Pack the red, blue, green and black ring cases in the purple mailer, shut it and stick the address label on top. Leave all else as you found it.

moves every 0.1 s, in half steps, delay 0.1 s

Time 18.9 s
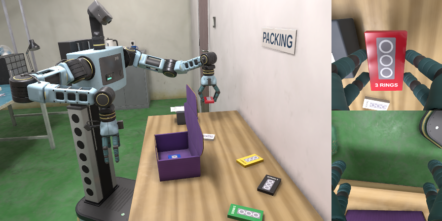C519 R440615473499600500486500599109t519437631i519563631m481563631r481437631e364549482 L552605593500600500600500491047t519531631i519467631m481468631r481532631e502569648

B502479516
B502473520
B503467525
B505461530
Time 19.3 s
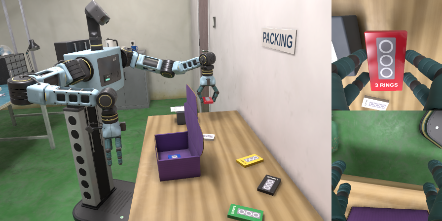C519 R443615467499600500481500598109t519437631i519563631m481563631r481437631e368549472 L550605592500600500600500496047t519531631i519467631m481468631r481532631e497569645

B505456534
B506452537
B506449539
B507445542
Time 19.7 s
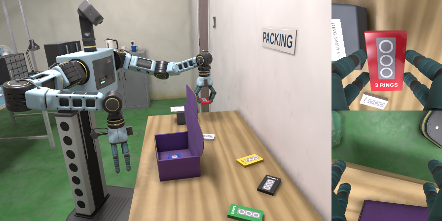C519 R452615455499600500472500596109t519437631i519563631m481563631r481437631e376549452 L545605590500600500600500506047t519531631i519467631m481468631r481532631e487569637

B507441545
B508438548
B509436550
B509435551
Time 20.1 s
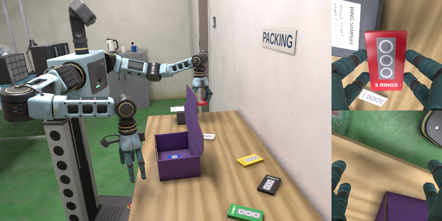C519 R465615439499600500459500591109t519437631i519563631m481563631r481437631e390549426 L539605585500600500598500520047t519531631i519467631m481468631r481532631e476569624

B509434551
B509433551
B509433551
R498498500 B508434551
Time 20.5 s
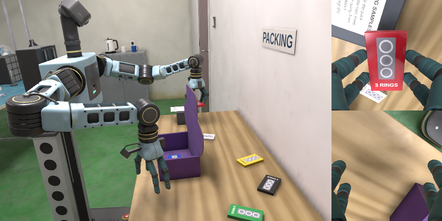C519 R483615423499600500445500584109t519437631i519563631m481563631r481437631e411549399 L533605580500600500594500535047t519531631i519467631m481468631r481532631e465569608

B508435550
B508437549
B508440547
B508443544
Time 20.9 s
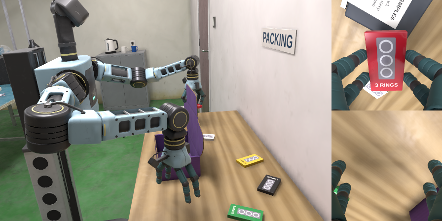C519 R502615410500600500433500574109t519437631i519563631m481563631r481437631e435549376 L528605573500600500587500549047t519531631i519467631m481468631r481532631e456569591

B507446541
B506450539
B505454536
B505459532
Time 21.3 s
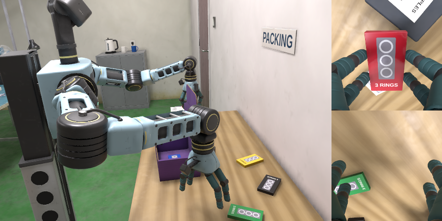C519 R520615403499600500424500565109t519437631i519563631m481563631r481437631e458549360 L525605567500600500580500559047t519531631i519467631m481468631r481532631e451569575

B504464527
B503470523
B502475519
B502481514
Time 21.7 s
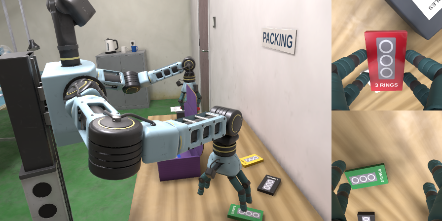C519 R533615398499600500419500558109t519437631i519563631m481563631r481437631e474549350 L524605563500600500575500566047t519531631i519467631m481468631r481532631e449569565

B501488510
B501494505
hold
hold
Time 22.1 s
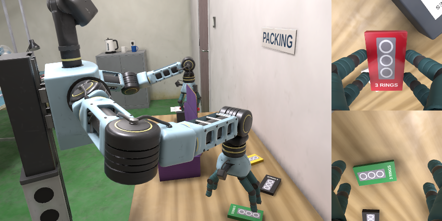C519 R537615397500600500417500556109t519437631i519563631m481563631r481437631e481549347 L523605561500600500573500569047t519531631i519467631m481468631r481532631e448569561

hold
hold
R504502501500524500500t500507500i500492500m500493500r500506500 L476504483500506500500e479506517
R512504506500550500500t500512500i500487500m500488500r500511500 L449510465500512500500e455508537
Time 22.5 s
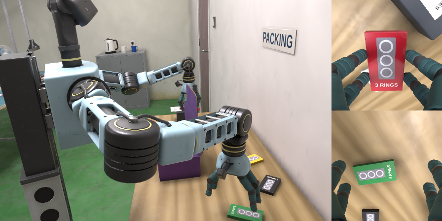C519 R537615397500600500417500556109t519437631i519563631m481563631r481437631e481549347 L523605561500600500573500568047t519531631i519467631m481468631r481532631e448569561

R518506508500580500500t500512500i500488500m500489500r500511500 L416512439500520500500e431504557
R521508510500600498500t500512500i500488500m500489500r500510500 L394508416500526500500e419488566
R525510511500612498500t500511500i500489500m500489500r500510499 L381504394498530500500e424476561
R527510510500616498500t500505500i500495500m500490500r500510500 L379500378497534503500e442480542
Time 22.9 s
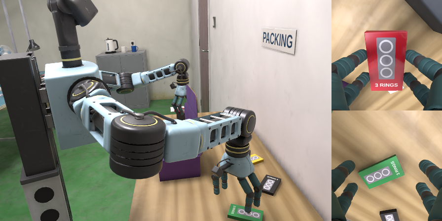C519 R540616398499600500442500581082t519452631i519550631m481551631r481449632e483548349 L513606554501600501579498562047t519531631i519467631m481468631r481532631e439569568

R527512510501618498500t500503500i500495500m500496500r500504500 L391496365497536505500e471480523
R527512510501616498500m500497500r500504500 L409496355497538505500e501486504
R525510509501606498500t500504500i500494500m500496500r500504500 L437498346499540502500e539482483
R520508508500590500500t500501500i500499500m500498500r500502500 L464500338499540502500e568484464
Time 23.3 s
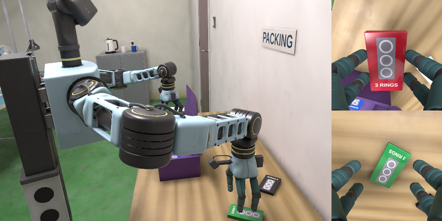C519 R544618400500600500502500600068t519458631i519542631m481543631r481456631e488546351 L496606533501600501589499546047t519531631i519467631m481468631r481532631e433566574

R514504505500562500500t500504500i500494500m500495500r500505500 L492502335499538502500
R507502503t500499500i500501500m500501500r500500499 L514502332499536502500
L531498335498532500500e610478400
Rr500499500 L538494339498528500500e602474392
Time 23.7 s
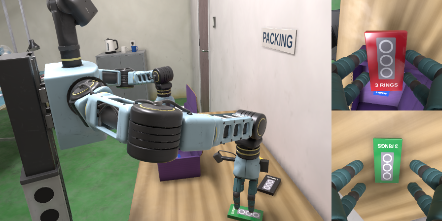C519 R548620401500600500541500591061t519461631i519538631m481539631r481460631e491545353 L493606508500600501597500526047t519531631i519467631m481468631r481532631e445564566

L535494358498522499500
L527496385498516499500
L515498425
hold
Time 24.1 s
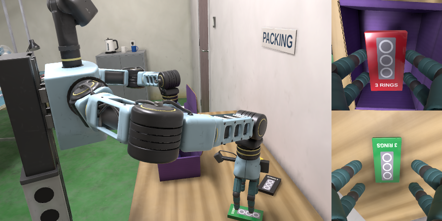C519 R548620401500600500543500590065t519459631i519541631m481541631r481459631e491545353 L499606485499600501599501513047t519531631i519467631m481468631r481532631e460561549

L503498485500502498500
hold
hold
hold
